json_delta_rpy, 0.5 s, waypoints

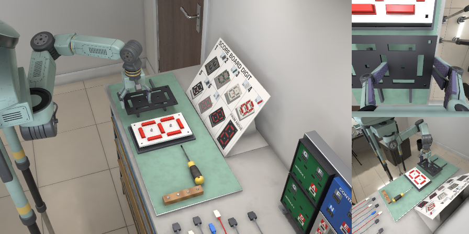R 606 140 77, 0 1 -100, -100 1 0, 101. Base. Camera 333 -1082 1115, 26 69 -67, 94 -34 0

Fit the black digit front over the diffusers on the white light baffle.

{"arm": {"position": {"x": 1.0, "y": -112.7, "z": 0.8}, "rotation": {"roll": -0.4, "pitch": -0.1, "yaw": -0.1}, "grip": 0.79}, "base": {"forward": 0.0, "left": -0.1, "turn_left": 0.0}}
